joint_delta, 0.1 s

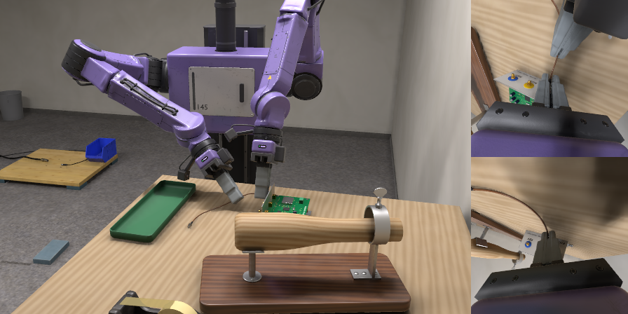R joints 111 20 59 114 34 31 -148, 480 102 29, 43 63 -65, -88 16 -44, 2. L joints 159 -1 13 126 -29 -14 130, 485 165 45, 40 -4 -92, -91 9 -40, 8. Torso joints 622. Camera 1478 275 511, -92 -16 -35, -17 99 -1

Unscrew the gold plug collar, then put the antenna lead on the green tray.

R499501501502497501501501 L507494501505500507502498
